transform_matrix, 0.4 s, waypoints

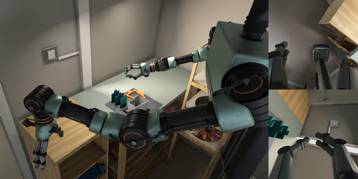R 516 -417 256, 92 24 -32, 29 15 94, 14, tips 0 -18 144, 12 13 146, -12 13 146. L 657 237 261, 0 0 -100, 0 -100 0, 126, tips 0 75 145, 12 -74 147, -12 -74 147. Base. Camera 301 674 904, 12 -81 -57, -98 -20 9
right matrix: -0.271 0.289 0.918 0.516 0.960 0.154 0.235 -0.417 -0.073 0.945 -0.319 0.256; gripper: 0.014; thumb: 0.000 -0.018 0.144; index: 0.012 0.013 0.146; middle: -0.012 0.013 0.146
left matrix: 1.000 0.001 -0.002 0.657 0.001 -1.000 0.002 0.237 -0.002 -0.002 -1.000 0.261; gripper: 0.126; thumb: 0.000 0.075 0.145; index: 0.012 -0.074 0.147; middle: -0.012 -0.074 0.147
base: 0.000 0.000 0.000

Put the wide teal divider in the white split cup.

right matrix: 0.109 0.551 0.828 0.541 0.987 -0.157 -0.026 -0.418 0.115 0.820 -0.561 0.211; gripper: 0.016; thumb: 0.000 -0.018 0.146; index: 0.012 0.016 0.146; middle: -0.012 0.016 0.146
left matrix: 1.000 0.001 -0.003 0.657 0.001 -1.000 0.001 0.237 -0.003 -0.001 -1.000 0.261
